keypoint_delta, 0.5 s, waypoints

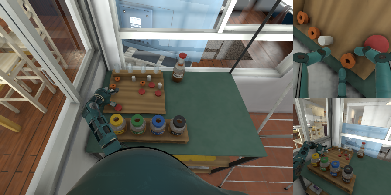R -234 715 483, 4 88 48, -8 48 -87, 62, tips 0 -38 152, 35 20 152, -34 20 152. Base. Head -8 55. Camera 761, 0 82 57, 100 0 0

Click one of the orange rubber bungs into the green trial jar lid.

R499501500503506489504493511t500507500i492496500m507496500 B500500500 E501500
